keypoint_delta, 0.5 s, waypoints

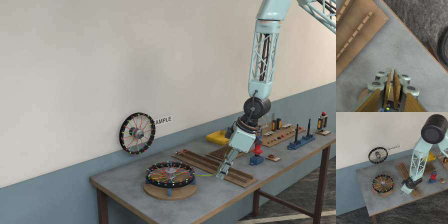R 224 649 1305, -34 92 19, -18 13 -97, 5. Base. Camera 733, 0 28 96, 100 0 0

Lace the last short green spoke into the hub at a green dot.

R490497499501503490504501501 B500500500
